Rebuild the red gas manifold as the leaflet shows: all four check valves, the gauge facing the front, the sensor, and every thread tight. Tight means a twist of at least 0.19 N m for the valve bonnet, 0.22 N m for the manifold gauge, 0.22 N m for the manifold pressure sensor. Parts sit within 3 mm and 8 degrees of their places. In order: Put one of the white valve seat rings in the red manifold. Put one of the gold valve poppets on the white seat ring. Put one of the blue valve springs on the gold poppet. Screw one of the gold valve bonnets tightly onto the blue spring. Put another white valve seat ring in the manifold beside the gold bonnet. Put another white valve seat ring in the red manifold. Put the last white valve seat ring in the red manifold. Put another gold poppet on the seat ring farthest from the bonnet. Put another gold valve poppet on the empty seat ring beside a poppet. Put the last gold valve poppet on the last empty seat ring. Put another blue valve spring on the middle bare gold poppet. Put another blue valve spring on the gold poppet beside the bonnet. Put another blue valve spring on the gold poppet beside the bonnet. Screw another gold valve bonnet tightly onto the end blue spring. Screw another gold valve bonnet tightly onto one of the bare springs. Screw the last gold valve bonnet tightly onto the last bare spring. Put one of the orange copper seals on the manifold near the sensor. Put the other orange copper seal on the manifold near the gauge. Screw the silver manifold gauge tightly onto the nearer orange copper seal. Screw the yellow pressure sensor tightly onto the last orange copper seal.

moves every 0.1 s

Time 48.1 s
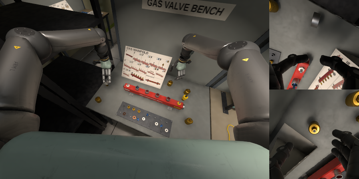C557 R591653391499600499539499408082t500445645i523545646m500545646r477545646e590552319 L448645385500600500503500600022t500521629i523397629m500481631r477398629e416545324 E502557

R500532503t500509500i500489500m500489500r500489500
R498529496t500510500i500495500m500495500r500495500
R498524491t500510500i500496500m500496500r500496500
R497517491t500510500
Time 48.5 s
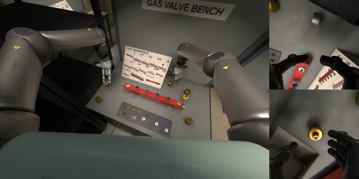C557 R591665390500600500539500408064t500456645i523537646m500537646r477537646e584563320 L448645385500600500503500600022t500521629i523397629m500481631r477398629e416545324 E502557

R498508494t500501500i500497500m500497500r500497500
R499502496t500511499i500492499m500492499r500492499
Rt500502500i500499500m500499500r500499500
Rt500505500i500499500m500499500r500499500
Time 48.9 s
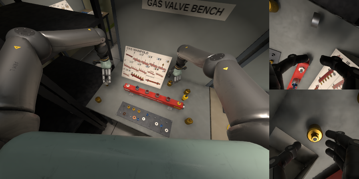C557 R590667390500600500539500408053t500463645i523534646m500534646r477534646e584564320 L448645385500600500503500600022t500521629i523397629m500481631r477398629e416545324 E502557

R500498497t500500501i500503501m500503501r500503501
hold
R501500496i500502500m500502500r500502500
R503504496
R504508496
